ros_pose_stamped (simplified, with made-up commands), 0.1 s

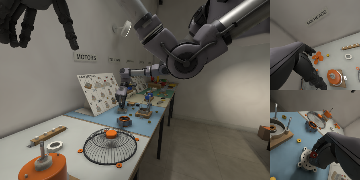R 452 -450 55, 2 4 -100, 25 97 4, 20, tips 15 29 124, 22 64 126, 5 65 125, -12 41 58, -27 39 53. L 603 157 394, 0 0 -100, -100 0 0, 96, tips 15 12 123, 26 -105 124, 5 -106 125, -16 -106 122, -40 -102 103. Base. Camera 422 463 360, -6 -98 -20, -100 5 5
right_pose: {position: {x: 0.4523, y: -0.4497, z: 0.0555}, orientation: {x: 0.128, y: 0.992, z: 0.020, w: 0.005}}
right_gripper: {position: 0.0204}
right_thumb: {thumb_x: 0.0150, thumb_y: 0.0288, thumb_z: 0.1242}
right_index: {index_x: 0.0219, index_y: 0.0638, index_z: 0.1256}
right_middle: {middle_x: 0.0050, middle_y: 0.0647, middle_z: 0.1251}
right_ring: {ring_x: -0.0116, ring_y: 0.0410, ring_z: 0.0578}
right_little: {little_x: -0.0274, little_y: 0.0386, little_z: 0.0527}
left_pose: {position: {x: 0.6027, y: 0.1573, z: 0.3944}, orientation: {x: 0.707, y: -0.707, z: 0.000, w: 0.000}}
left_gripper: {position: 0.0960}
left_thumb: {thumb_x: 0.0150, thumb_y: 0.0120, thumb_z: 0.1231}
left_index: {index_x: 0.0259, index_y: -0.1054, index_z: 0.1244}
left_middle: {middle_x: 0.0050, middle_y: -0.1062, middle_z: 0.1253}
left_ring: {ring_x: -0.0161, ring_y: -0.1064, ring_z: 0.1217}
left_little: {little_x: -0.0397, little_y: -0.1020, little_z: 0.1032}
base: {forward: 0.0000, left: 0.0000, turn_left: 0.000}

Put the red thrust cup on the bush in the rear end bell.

right_pose: {position: {x: 0.4246, y: -0.4424, z: 0.0815}, orientation: {x: 0.162, y: 0.986, z: 0.023, w: 0.003}}
right_gripper: {position: 0.0053}
right_thumb: {thumb_x: 0.0159, thumb_y: 0.0399, thumb_z: 0.1212}
right_index: {index_x: 0.0219, index_y: 0.0578, index_z: 0.1236}
right_middle: {middle_x: 0.0050, middle_y: 0.0603, middle_z: 0.1234}
right_ring: {ring_x: -0.0116, ring_y: 0.0420, ring_z: 0.0558}
right_little: {little_x: -0.0274, little_y: 0.0395, little_z: 0.0507}
left_pose: {position: {x: 0.6024, y: 0.1572, z: 0.3942}, orientation: {x: 0.707, y: -0.707, z: 0.000, w: 0.000}}
base: {forward: 0.0000, left: 0.0001, turn_left: 0.000}
